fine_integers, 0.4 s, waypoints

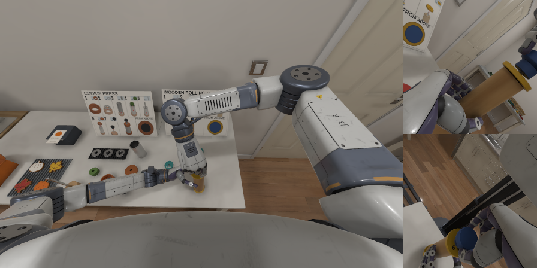R 305 13 302, 0 -1 -100, -91 -42 1, 24, tips 14 20 124, 16 73 125, 6 45 62, -10 43 56, -22 42 51. L 309 12 163, -50 -86 -4, -86 50 -2, 41, tips 15 -16 124, 20 -71 126, 4 -72 125, -12 -72 122, -28 -67 108. Base. Head 0 54. Camera 122 0 764, 58 0 -81, 0 -100 0
30508,1250,30248,26373,-16915,-1,2398,1424,2039,12437,1570,7342,12522,630,4533,6236,-986,4329,5602,-2193,4213,5066,30880,1241,16319,8212,-14580,8145,4075,1510,-1579,12425,2046,-7134,12601,403,-7173,12466,-1150,-7225,12161,-2793,-6748,10843,0,0,0,-15,9491

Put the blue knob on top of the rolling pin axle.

30502,1223,30239,16184,-26885,44,918,1649,3817,12053,1725,5668,12122,633,4454,6288,-1003,4312,5591,-2158,4215,5057,30922,1254,15939,8265,-14580,8107,2593,1523,-4835,11537,2007,-5522,12233,363,-6250,12159,-1124,-6747,12061,-2772,-6562,10852,6,-8,0,-21,9489
